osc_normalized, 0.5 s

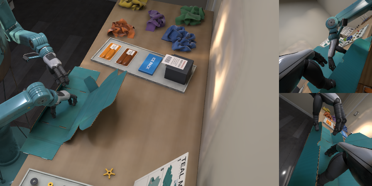R 452 -30 877, -4 2 -100, 44 90 0, 84, tips 15 -1 125, 21 96 126, 3 101 124. L 414 63 943, 47 -33 -82, -68 46 -57, 58, tips 15 -11 125, 21 -84 125, 4 -84 125. Base. Camera 905 -796 1883, -11 69 -72, 97 23 7

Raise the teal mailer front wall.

[0.000, 0.000, 0.000, 0.000, 0.000, 0.000, -0.44, 0.005, 0.039, 0.004, 0.001, -0.020, 0.000, 0.000, -0.009, -0.004, 0.000, 0.000, 0.000, 0.000, 0.000, 0.000, 0.11, 0.001, 0.007, -0.004, 0.000, 0.000, 0.000, 0.000, 0.000, 0.000, 0.000, 0.000, 0.000]
